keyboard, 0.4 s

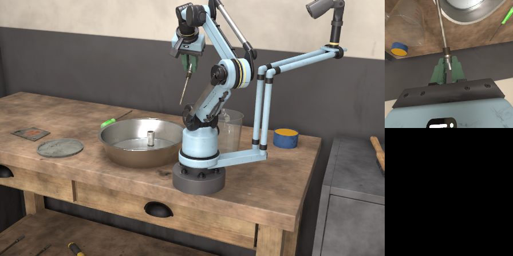R 1 285 1361, 8 84 53, -96 -7 26, 18. Camera 586, 1 35 94, 100 -2 0

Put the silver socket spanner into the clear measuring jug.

> d81 f2 s4 i1 e28 l3 x18
